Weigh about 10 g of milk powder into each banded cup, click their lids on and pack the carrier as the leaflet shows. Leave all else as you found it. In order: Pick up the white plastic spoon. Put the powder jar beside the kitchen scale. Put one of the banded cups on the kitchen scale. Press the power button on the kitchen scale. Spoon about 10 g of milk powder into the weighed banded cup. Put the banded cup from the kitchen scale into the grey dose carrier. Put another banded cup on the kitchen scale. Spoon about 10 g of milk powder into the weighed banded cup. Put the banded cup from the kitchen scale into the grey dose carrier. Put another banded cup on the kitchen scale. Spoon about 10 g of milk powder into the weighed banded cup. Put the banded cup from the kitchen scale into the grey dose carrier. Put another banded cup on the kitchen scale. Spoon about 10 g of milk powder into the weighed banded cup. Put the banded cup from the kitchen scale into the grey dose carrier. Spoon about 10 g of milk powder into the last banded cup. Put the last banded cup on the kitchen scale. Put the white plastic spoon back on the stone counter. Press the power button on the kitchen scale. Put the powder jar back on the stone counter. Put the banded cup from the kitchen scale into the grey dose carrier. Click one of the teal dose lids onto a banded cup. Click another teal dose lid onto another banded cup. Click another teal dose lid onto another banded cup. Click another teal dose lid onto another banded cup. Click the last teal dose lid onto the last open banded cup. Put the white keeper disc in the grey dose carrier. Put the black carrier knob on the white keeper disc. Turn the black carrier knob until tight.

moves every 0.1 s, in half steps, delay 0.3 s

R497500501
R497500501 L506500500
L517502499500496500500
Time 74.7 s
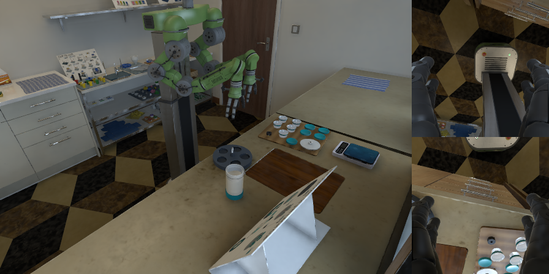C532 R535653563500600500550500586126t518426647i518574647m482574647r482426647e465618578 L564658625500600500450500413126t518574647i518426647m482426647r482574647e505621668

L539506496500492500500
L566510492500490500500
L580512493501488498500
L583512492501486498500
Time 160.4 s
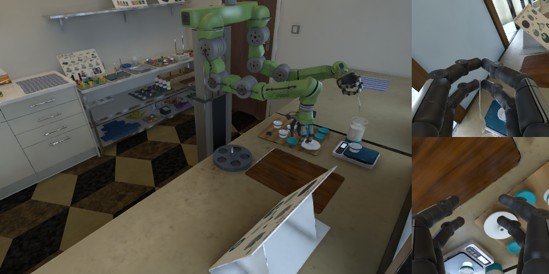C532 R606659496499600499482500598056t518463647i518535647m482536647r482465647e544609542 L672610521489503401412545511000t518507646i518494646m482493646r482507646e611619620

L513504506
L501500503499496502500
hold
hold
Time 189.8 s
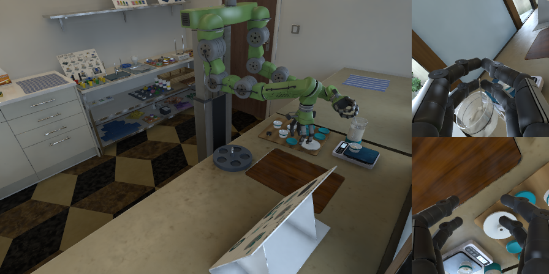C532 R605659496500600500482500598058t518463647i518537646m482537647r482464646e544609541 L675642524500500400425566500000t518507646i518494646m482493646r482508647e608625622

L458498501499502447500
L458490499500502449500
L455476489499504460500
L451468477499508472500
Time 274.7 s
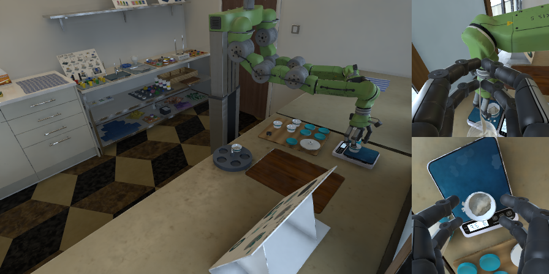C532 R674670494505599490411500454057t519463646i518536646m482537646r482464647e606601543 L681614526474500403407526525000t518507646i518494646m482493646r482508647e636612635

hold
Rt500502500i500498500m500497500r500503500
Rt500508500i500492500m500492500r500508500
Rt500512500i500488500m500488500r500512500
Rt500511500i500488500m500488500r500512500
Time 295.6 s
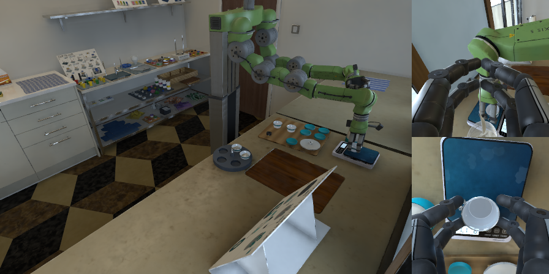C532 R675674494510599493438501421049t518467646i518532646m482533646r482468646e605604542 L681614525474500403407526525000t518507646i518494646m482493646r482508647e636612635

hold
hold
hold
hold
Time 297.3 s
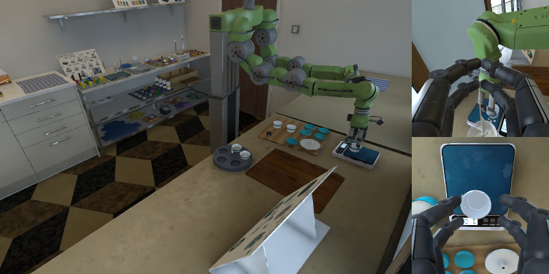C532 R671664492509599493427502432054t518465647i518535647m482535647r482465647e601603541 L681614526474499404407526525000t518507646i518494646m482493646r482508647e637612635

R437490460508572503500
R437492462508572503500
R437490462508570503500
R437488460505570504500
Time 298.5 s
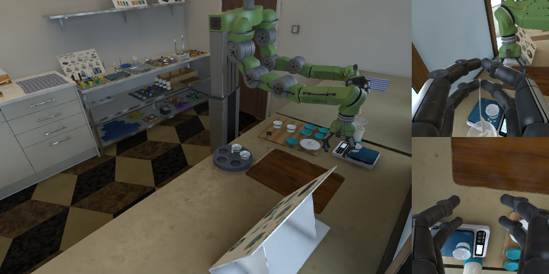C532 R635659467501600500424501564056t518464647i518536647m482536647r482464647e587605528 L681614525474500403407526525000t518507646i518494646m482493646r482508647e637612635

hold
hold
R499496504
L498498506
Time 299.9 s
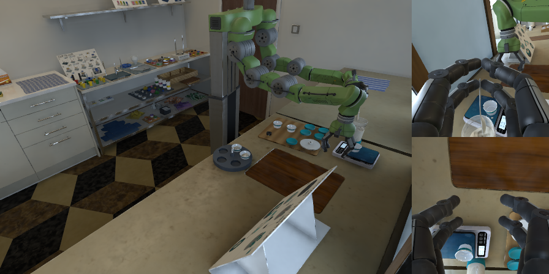C532 R635659467500600500424500565056t518464647i518536647m482536647r482464647e587605528 L681625526473498404406524526000t518507646i518494646m482493646r482508647e638616634

L497562503498500493500
L496540505496500482500
L494518504494500468500
L487510506490500461500
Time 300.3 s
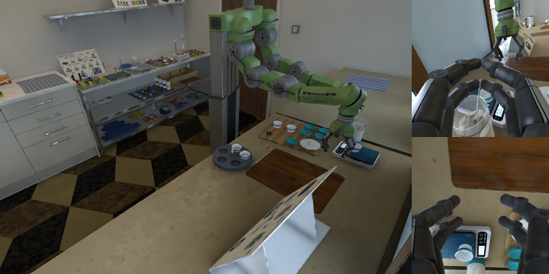C532 R635659467500600500424500565056t518464647i518536647m482536647r482464647e587605528 L680641526473497404407526526000t518507646i518494646m482493646r482508647e639620633

L482510509489500458500
L478508509489500458500
L476504509489500458500
Re503496497 L473492510490500461500e476530515
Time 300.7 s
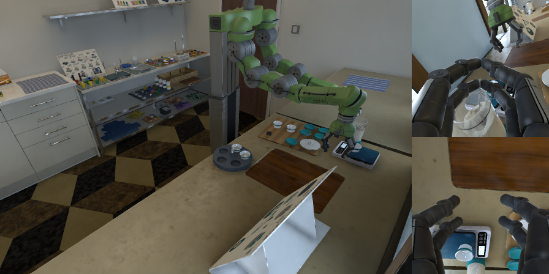C532 R635659467500600500424500565056t518464647i518536647m482536647r482464647e587605528 L678645527472498404417551523000t518507646i518494646m482493646r482508647e638624634

L469482511489500463500
L462486513488500460500
L460492514486500453500
L460492514487502451500
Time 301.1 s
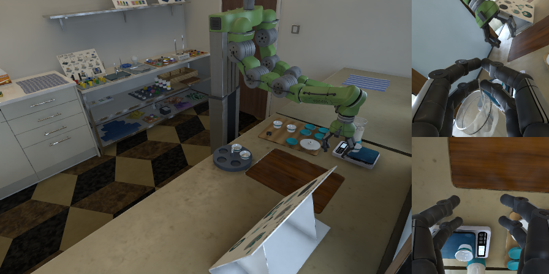C532 R635659467500600500424500565056t518464647i518536647m482536647r482464647e587605528 L672643528472499404440578517000t518507646i518494646m482493646r482508646e632630638

L461484508486502453500
L459476491489500463500
L454474468493500477500
L448488442
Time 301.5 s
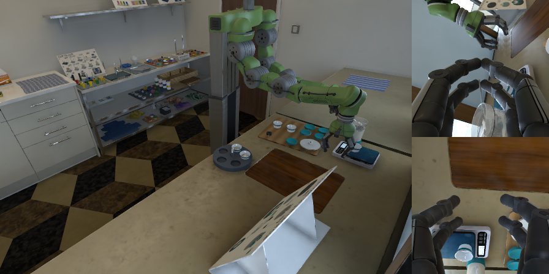C532 R635659467500600500424500565056t518464647i518536647m482536647r482464647e587604528 L664642530471499404467594509000t518507646i518494645m482493646r482508646e625635642

L444508427499500502500
L451536425502500507500
L461558432502500507500
L469568441502500507500
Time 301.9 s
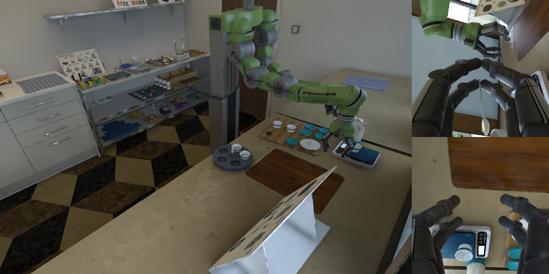C532 R635659468500600500424500565056t518464647i518536647m482536647r482464647e587605528 L653640518471499404477597506000t518507646i518494646m482493646r482508646e621634637

L474562451504500512500
L491522470508498528500
L513478487513498544500
L523454495514500553500
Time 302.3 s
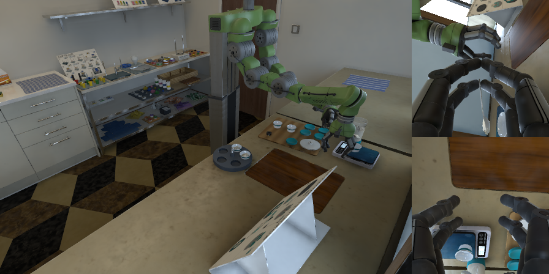C532 R635659467500600500424500565056t518464647i518536647m482536647r482464647e587605528 L646653504470499405471595508000t518507646i518494645m482493646r482508646e623633627

L528450497515500556500
L538452494516500554500
L543454491514500553500
L546460490516498554500
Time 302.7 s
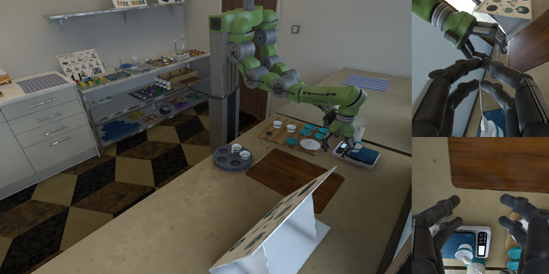C532 R635659468500600500424500565056t518464647i518536647m482536647r482464647e587605528 L651645501471498404434573518000t518507646i518494645m482493646r482508646e625627623

L547468491515498551500
L542474493511500544500
L530480497508500532500
L518478508505500516500
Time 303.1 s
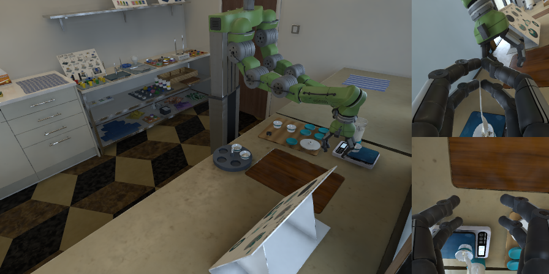C532 R635659467500600500424500565056t518464647i518536647m482536647r482464647e587605528 L660638499472498404414544524000t518507646i518494645m482493646r482507646e632617618

L511468523503500505500
L513448544
L518432561499500502500
L527426572
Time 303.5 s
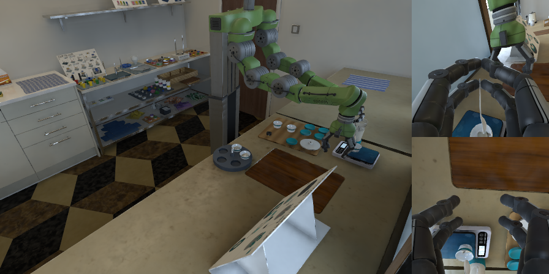C532 R635659467500600500424500565056t518464647i518536647m482536647r482464647e587605528 L666633499472498404408529526000t518507646i518494645m482493646r482507646e636612618

L534432577499500502500
L542446577
L547462573499502502500
L540480556499502502500
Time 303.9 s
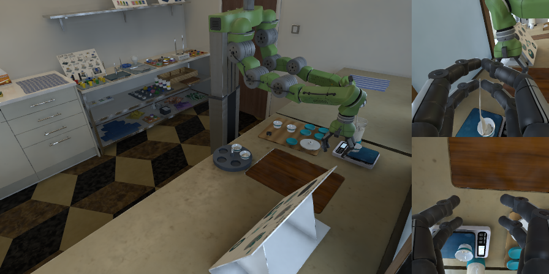C532 R635659468500600500424500565056t518464647i518536647m482536647r482464647e587605528 L672619514473498404407528525000t518507646i518494645m482493646r482507646e634610629

L530492537
L513496519
L504498508500500500500
hold
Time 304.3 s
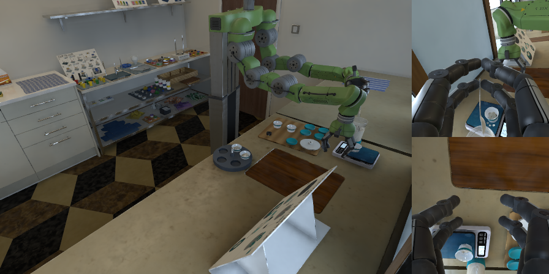C532 R635659467500600500424500565056t518464647i518536647m482536647r482464647e587605528 L680614525473498404407526526000t518507646i518494645m482493646r482507646e637609634

L497498503
hold
hold
Re503496497 L498512499499500502500e506512494
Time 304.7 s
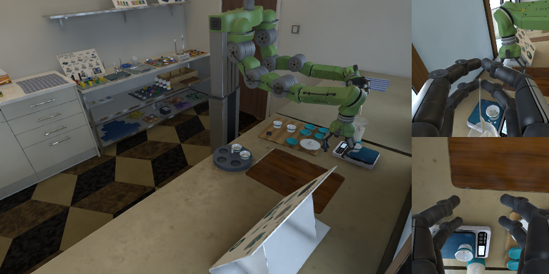C532 R635659467500600500424500565056t518464647i518536647m482536647r482464647e587605528 L681614526473498404407526526000t518507646i518494645m482493646r482507646e637609635

L497530495501500504500
L497552495501500504500
L498566499
L497578501499500502500
L497576503
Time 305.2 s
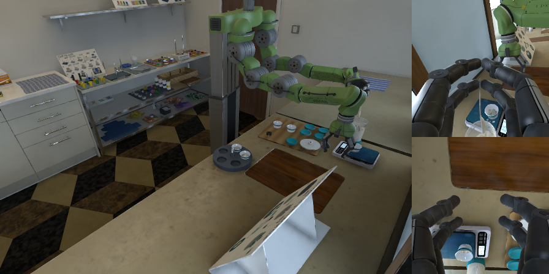C532 R635659467500600500424500565056t518464647i518536647m482536647r482464647e587604528 L681618525473498404407524526000t518507646i518494645m482493646r482507646e638612633

L497572503
L495566503500498494500
L492544504496498480500
L490520505491500465500
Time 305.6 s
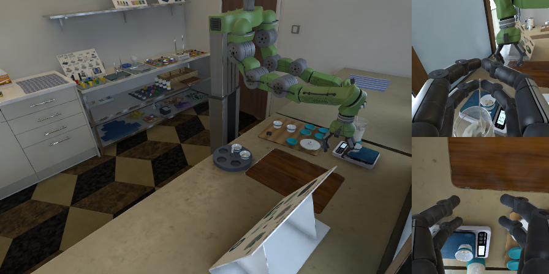C532 R635659467500600500424500565056t518464647i518536647m482536647r482464647e587604528 L681635524472497404406523526000t518507646i518494645m482493646r482507646e640617632

L485508508488500460500
L480508508489500458500
L477500511491500459500
L473492512490500461500
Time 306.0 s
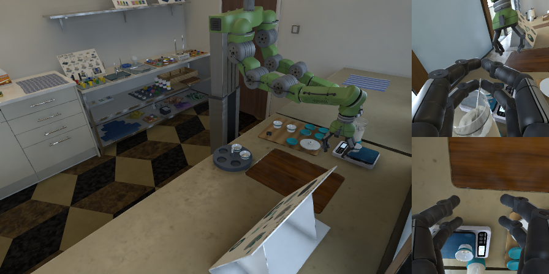C532 R635659467500600500424500565056t518464647i518536647m482536647r482464647e587604528 L679644524472497404414545523000t518507646i518494645m482493646r482507646e639622632

L468484513489500463500
L466480514489500463500
L463490517487500456500
L460502518487502451500
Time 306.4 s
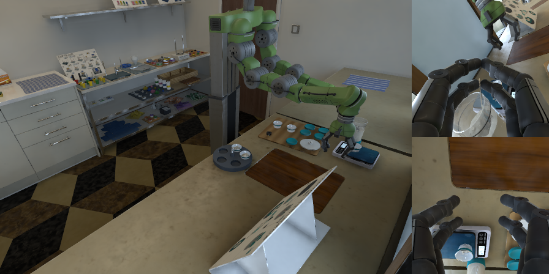C532 R635659467500600500424500565056t518464647i518536647m482536647r482464647e587604528 L674644526472498404429567519000t518507646i518494645m482493646r482507646e633626636

L463498517485502449500
L466484512487500451500
L461478491491500465500
L451478465494502481500
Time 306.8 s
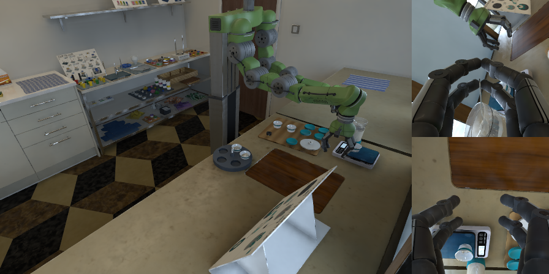C532 R635659467500600500424500565056t518464647i518536647m482536647r482464647e587604528 L666642529471499404456589512000t518507646i518494645m482493646r482508646e626631641

L449494439497502495500
L449512426499500502500
L453540425501500504500
L461560434502500507500
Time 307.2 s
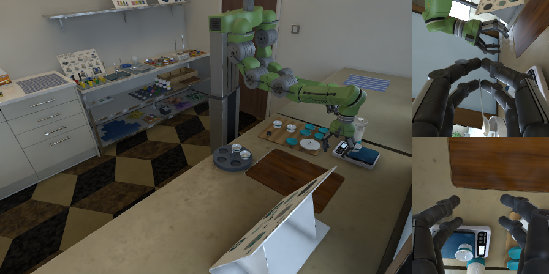C532 R635659468500600500424500565056t518464647i518536647m482536647r482464647e587604528 L657639524471499404477597506000t518507646i518494645m482493646r482508646e622631639

L468566445503498509500
L475556454504498514500
L494516473509500530500
L515474488513500544500
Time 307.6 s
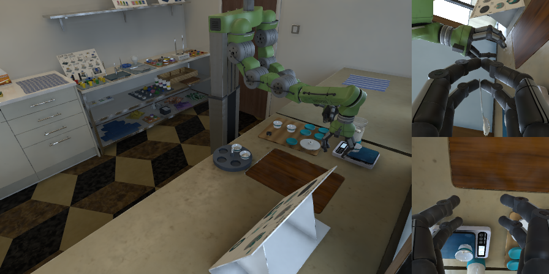C532 R635659467500600500424500565056t518464647i518536647m482536647r482464647e587604528 L647648508470499405473596507000t518507646i518494645m482493646r482508646e622631629

L527454496515498551500
L531452496516498554500
L535454495516500554500
L542456493513500555500
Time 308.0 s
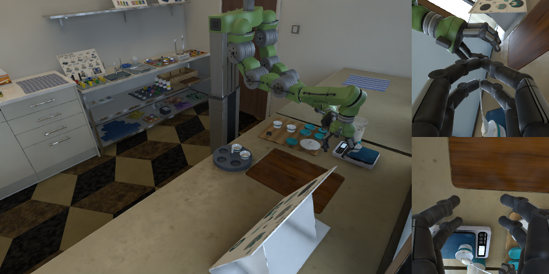C532 R635659467500600500424500565056t518464647i518536647m482536647r482464647e587604528 L648650502471498404450586514000t518507646i518494645m482493646r482508646e625626624

L547460491513500555500
L548466489515500551500
L540474492511500542500
L530482497509500530500
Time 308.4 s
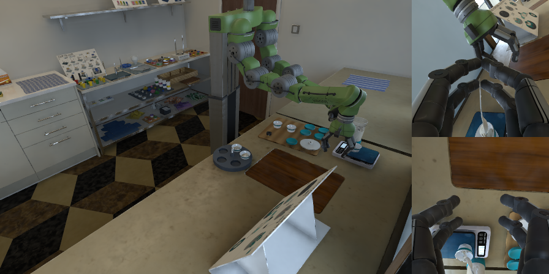C532 R635659467500600500424500565056t518464647i518536647m482536647r482464647e587604528 L656640500472497404420556522000t518507646i518494645m482493646r482508646e631617619

L522480509505500516500
L518468523
L522450541499498502500
L532430555
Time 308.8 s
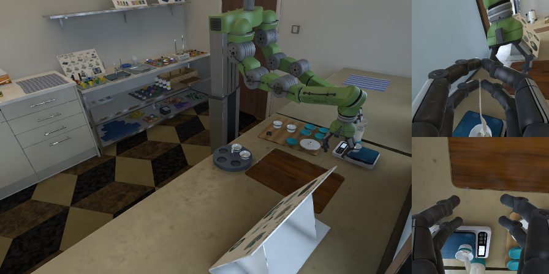C532 R635659467500600500424500565056t518464647i518536647m482536647r482464647e587604528 L665635498472497404408530526000t518507646i518494645m482493646r482507646e637610616

L539422561499500502500
L542424565501502503500
L539444574
L534466581499500502500
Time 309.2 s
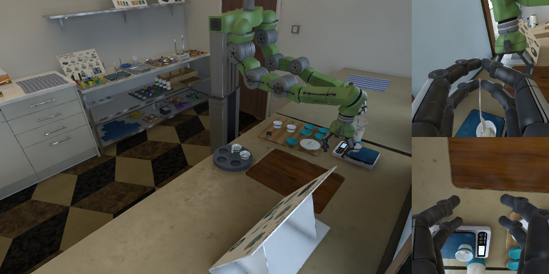C532 R635659467500600500424500565056t518464647i518536647m482536647r482464647e587604528 L671624507474497404407528525000t518507646i518494645m482493646r482507646e637608624

L524486567
L514496547
L504500525500502500500
L501500509
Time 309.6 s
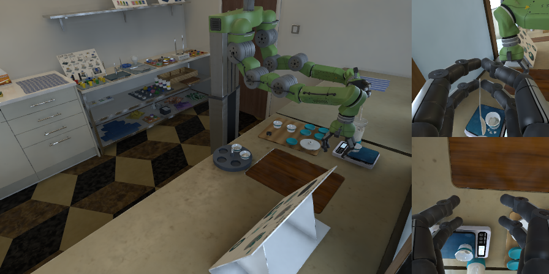C532 R635659467500600500424500565056t518464647i518536647m482536647r482464647e587604528 L679614522474497404407526525000t518507646i518494645m482493646r482507646e637607633

hold
hold
hold
hold
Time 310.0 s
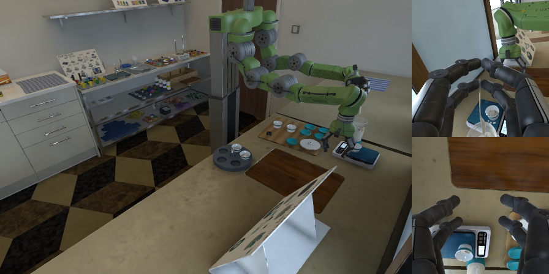C532 R635659467500600500424500565056t518464647i518536647m482536647r482464647e587604528 L681614526473498404407526525000t518507646i518494645m482493646r482507646e637607635

hold
hold
Re503496497 L500514506499500502500e504516499
L503530511
L503552511501500504500
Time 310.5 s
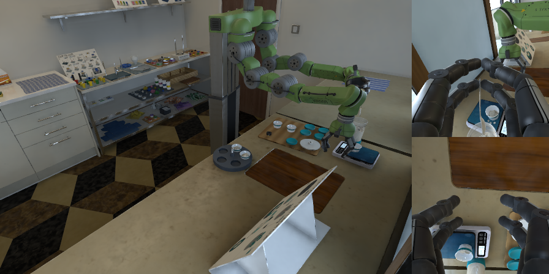C532 R635659468500600500424500565056t518464647i518536647m482536647r482464647e587604528 L681614526473497404407526525000t518507646i518494645m482493646r482507646e637607635

L501568509
L500578506
L499576504
L498572506
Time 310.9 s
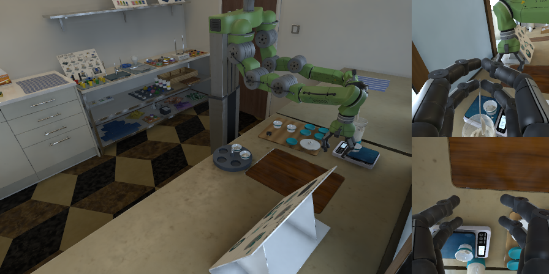C532 R635659467500600500424500565056t518464647i518536647m482536647r482464647e587604528 L681625527473497404406523526000t518507646i518494645m482493646r482507646e638612635

L496564505497500495500
L494542506494500479500
L489520507492500466500
L485510508491500459500
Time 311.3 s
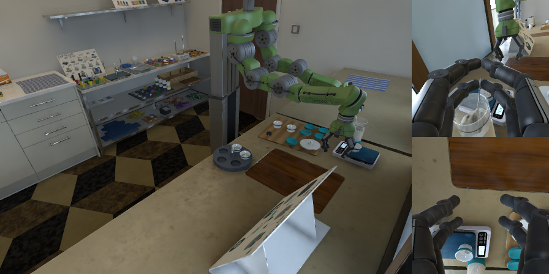C532 R635659467500600500424500565056t518464647i518536647m482536647r482464647e587604528 L681641527473497404407525526000t518507646i518494645m482493646r482507646e640618633

L480506508489500458500
L474500508489500458500
L470492507490500461500
L468484508489500463500
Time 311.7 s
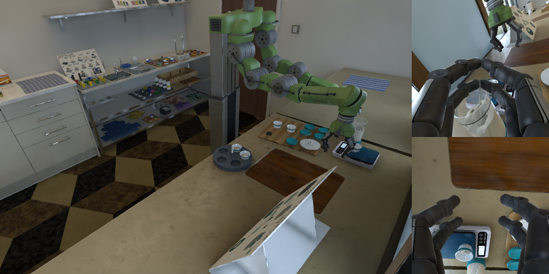C532 R635659467500600500424500565056t518464647i518536647m482536647r482464647e587604528 L679644528472497404418552523000t518507646i518494645m482493646r482508646e638622634

L465480509489500463500
L461490510487500456500
L458502511487500451500
L461498510485500449500
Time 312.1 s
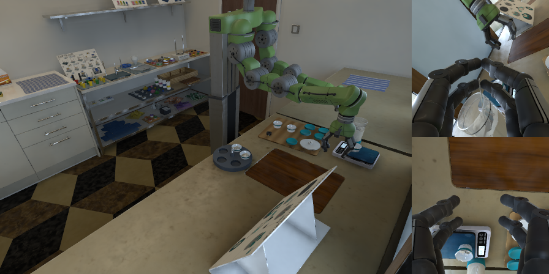C532 R635659467500600500424500565056t518464647i518536647m482536647r482464647e587604528 L672642530472498404436575517000t518507646i518494645m482493646r482508646e631626638

L463486503486502453500
L458478482490502467500
L451478456494500481500
L448492436498500493500
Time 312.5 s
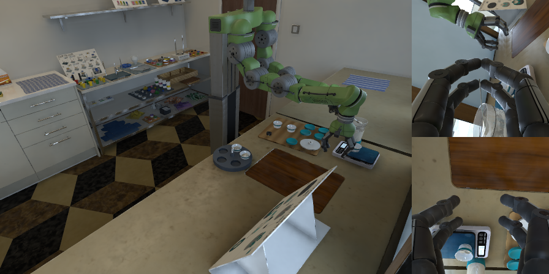C532 R635659468500600500424500565056t518464647i518536647m482536647r482464647e587604528 L664641531471499404468594509000t518507646i518494645m482493646r482508646e624630642

L447512425499500502500
L454542428502500507500
L463560435502500507500
L468564445502500507500
